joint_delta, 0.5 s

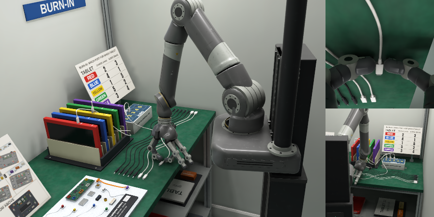R joints 39 38 8 132 23 20 137, 394 -125 7, 4 24 -97, -93 35 5, 11, tips 0 -18 158, 30 125 157, 0 16 160, -30 125 157. Torso joints 784. Base. Camera 108 1139 854, 19 -89 -41, -98 -18 -6

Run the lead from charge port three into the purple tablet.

R489502491493487517515489t500505498i500497503m500491497r500496503 B500500500
